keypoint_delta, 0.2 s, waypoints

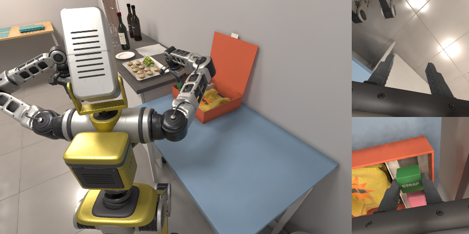R 8 579 1034, 23 96 15, -54 -1 84, 39. L -494 487 771, 0 100 0, -91 0 41, 60. Base. Camera 687, -3 63 78, 100 4 0

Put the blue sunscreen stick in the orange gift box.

R500512502497500503504500496 L499500499500500500500500500 B500500500
